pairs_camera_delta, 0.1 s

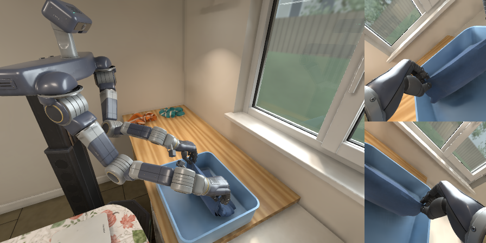R 142 295 667, 22 81 54, 88 -40 25, 1, tips 11 33 124, 21 48 125, 1 50 127, -13 47 122, -28 49 110. L 48 200 850, 22 83 52, -92 36 -17, 0, tips 19 -37 124, 23 -54 126, 4 -51 126, -13 -47 121, -27 -49 109. Base. Camera 1542, 0 -89 -46

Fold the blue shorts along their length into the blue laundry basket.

R: position x=-16 y=+19 z=+2 rotation rx=-1.4 ry=-1.2 rz=+2.3 grip=-1 thumb thumb_x=+7 thumb_y=+32 thumb_z=-13 index index_x=-2 index_y=-17 index_z=-9 middle middle_x=+3 middle_y=-12 middle_z=-7 ring ring_x=+0 ring_y=-1 ring_z=+0 little little_x=+0 little_y=+1 little_z=+0 | L: position x=-15 y=+18 z=+2 rotation rx=-0.9 ry=-2.3 rz=+1.1 thumb thumb_x=+0 thumb_y=-28 thumb_z=-13 index index_x=-3 index_y=+16 index_z=-7 middle middle_x=+1 middle_y=+10 middle_z=-6 ring ring_x=+0 ring_y=-1 ring_z=+0 little little_x=+0 little_y=+0 little_z=+0 | base forward=+0 left=+0 turn_left=+0.0
